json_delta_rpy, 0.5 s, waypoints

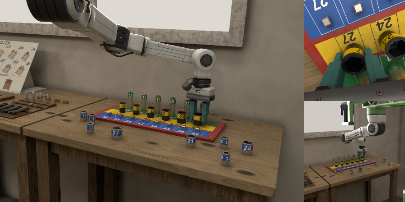R 827 -234 31, 0 0 -100, 19 98 0, 38. Base. Camera -248 -522 356, 88 40 -24, 42 -91 4

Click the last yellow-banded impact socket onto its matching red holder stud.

{"arm": {"position": {"x": 0.1, "y": 0.0, "z": -15.0}, "rotation": {"roll": 0.0, "pitch": -0.2, "yaw": 0.0}, "grip": 0.30}}
